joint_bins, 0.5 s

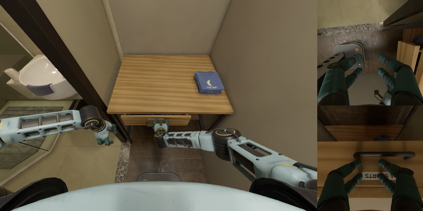R joints 41 8 -103 66 -12 -61 20, 488 -13 90, 76 0 -65, 0 100 0, 37, tips 18 -26 131, 19 26 131, -19 26 131, -19 -26 131. L joints 71 71 -107 124 -116 66 54, 339 266 222, 0 0 -100, 99 -10 0, 36, tips 18 26 131, 19 -26 131, -19 -27 131, -19 27 131. Torso joints 780. Base. Head 0 55. Camera 125 2 827, 57 0 -82, 0 -100 0

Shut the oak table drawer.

129 126 129 123 129 132 127 84 128 128 128 128 128 128 128 128 128 128 128 128 128 128 128 128 128 128 128 81 128 128 128 128 128 128 128 128 128 128 128 128 128 128 128 128 128 128
